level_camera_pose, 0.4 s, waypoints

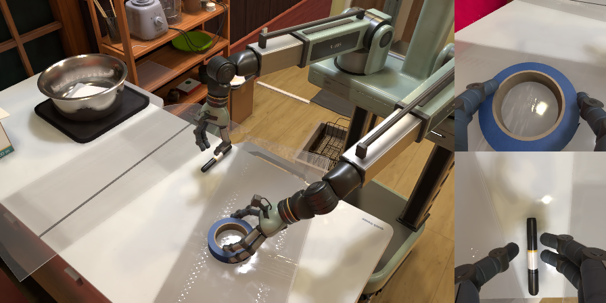R -50 781 862, -14 97 -18, -80 0 60, 25, tips 0 -22 144, 12 20 145, -12 20 145. L 14 820 582, -80 60 2, 10 10 99, 104, tips 0 64 146, 12 -47 149, -12 -67 146. Camera 1706, 0 68 74, 100 0 0
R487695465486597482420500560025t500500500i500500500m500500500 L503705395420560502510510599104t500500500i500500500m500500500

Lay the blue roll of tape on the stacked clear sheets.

R488696465488598483420500561034t500496501i500505501m500505501 L503705396420560502510510599089t500496501m500506502
